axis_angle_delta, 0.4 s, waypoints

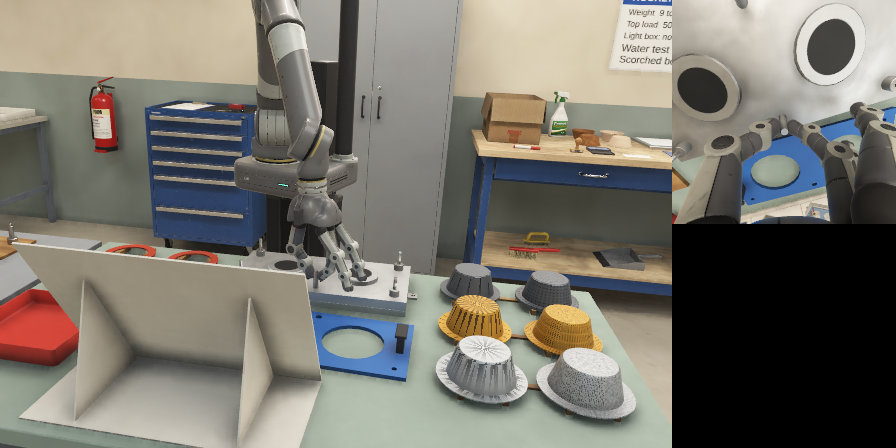R 429 349 75, 0 8 -100, 4 100 8, 6, tips 0 -16 175, 30 95 176, 0 13 178, -30 95 176. Base. Camera 1376 878 549, -84 -43 -32, -47 88 4

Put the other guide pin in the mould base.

position: 0.0 0.0 -0.2; gripper: 0.0; thumb: 0.0 0.6 -0.3; index: 0.0 0.0 0.0; middle: 0.0 -1.1 -0.5; ring: 0.0 0.0 0.0
